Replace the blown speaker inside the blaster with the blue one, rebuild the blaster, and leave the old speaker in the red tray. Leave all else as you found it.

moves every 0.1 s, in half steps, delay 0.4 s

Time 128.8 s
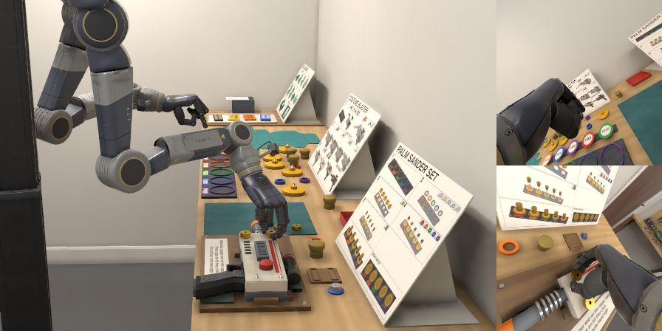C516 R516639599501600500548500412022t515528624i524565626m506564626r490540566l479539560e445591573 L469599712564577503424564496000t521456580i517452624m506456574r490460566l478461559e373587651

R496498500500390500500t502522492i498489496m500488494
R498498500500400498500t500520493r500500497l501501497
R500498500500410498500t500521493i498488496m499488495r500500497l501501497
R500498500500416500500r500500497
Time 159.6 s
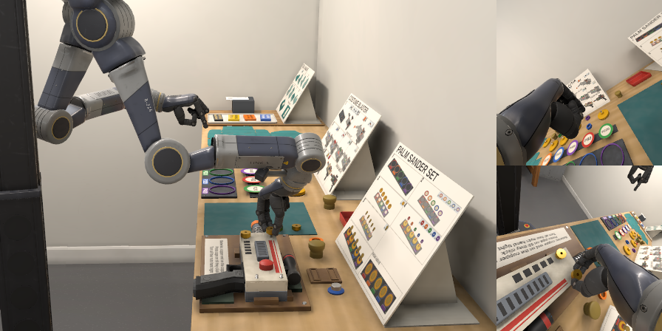C516 R516636599500600500442500582016t515532624i524563625m506562624r490542556l478542551e461585563 L469600712564577503424564496000t521456580i517452624m506456574r490460566l478461559e372587650

hold
R498500500
hold
hold
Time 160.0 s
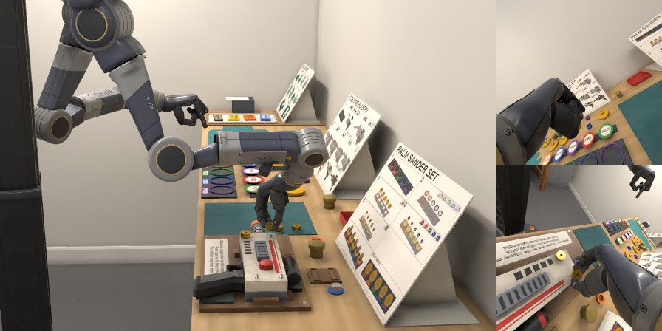C516 R515634599500600500442500582016t515532624i524563625m506562624r490542556l478542551e461585563 L469599712564576503424564496000t521456580i517452624m506456574r490460566l478461559e372587650

hold
hold
hold
hold
R490486514500506500500
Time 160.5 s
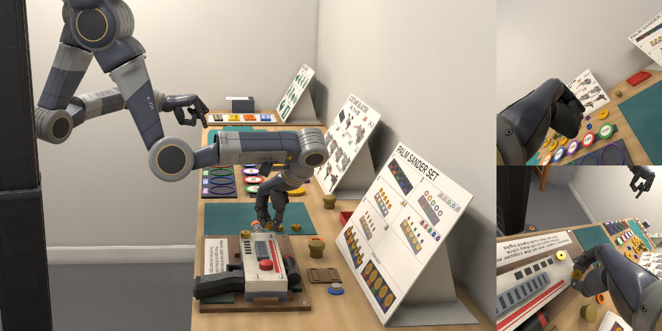C516 R515634599500600500442500582016t515532624i524563625m506562624r490542556l478542551e461585563 L469599712564576503424564496000t521456580i517452624m506456574r490460566l478461559e372587650

R480474532500516500500t500515495m500494498r500501499
R462478560500532500500t500514495i498493498m500495498
R446490586500548500500t500513496
R440498598500560498500m501495498
R440502600500566498500t502512496i499493498
R440512598500570500500
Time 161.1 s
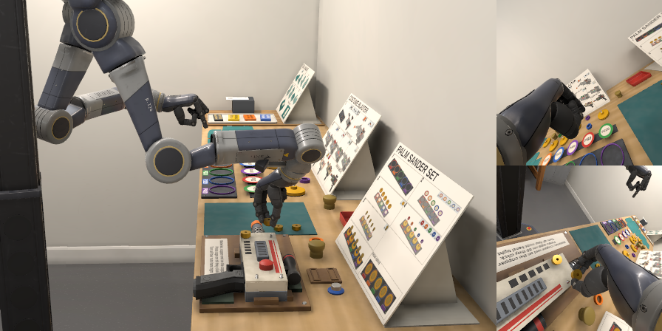C516 R513631604500600500449500586016t515532624i524563625m506563625r490543556l478542551e455588565 L469599712564577503424564496000t521456580i517452624m506456574r490460566l478461559e372587650

R442528594502570500500t502511496
R452552580502562498500
R462570562502554498500
R476574536500540498500
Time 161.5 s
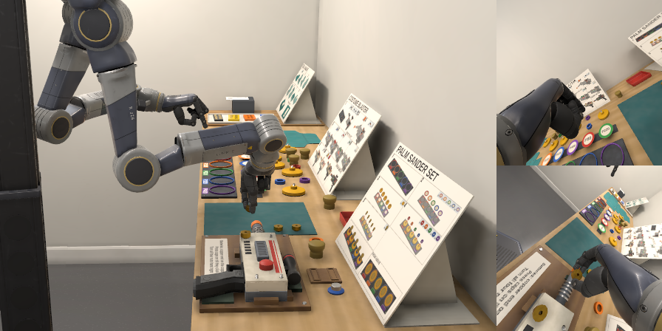C516 R499632628500600499500501600016t515532624i524563625m506563625r490543556l478542551e435593569 L469599712564576503424564496000t521456580i517452624m506456574r490460566l478461559e372587650

R488566516500526498500
R496548504
R498530500500504500500
R498514498
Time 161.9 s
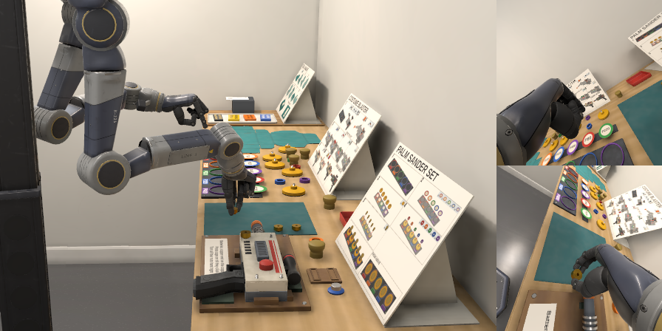C516 R491643641499600500537500593017t515532623i524563625m507563625r490543556l478542551e423593568 L469600713564577503424564496000t521456580i517452624m506456574r490460566l478461559e373587651

R498504498t501508498i499495499m500496499
Rt500503500i500498500m500499500
Rt500499500i500501500m500501500
Rt500498500i500502500m500502500
